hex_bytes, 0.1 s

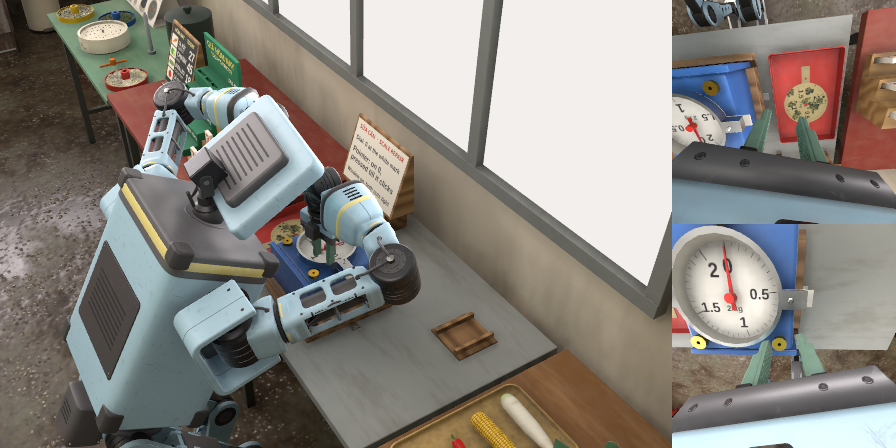R -55 1168 1355, -1 100 0, 69 1 -72, 36. L -183 1143 1606, 0 100 0, -20 0 98, 36. Base. Camera 1397, -1 62 78, 100 2 0

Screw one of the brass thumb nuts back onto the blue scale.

7D27D17FF8068045B9AD0800800800800800800AC5800800800
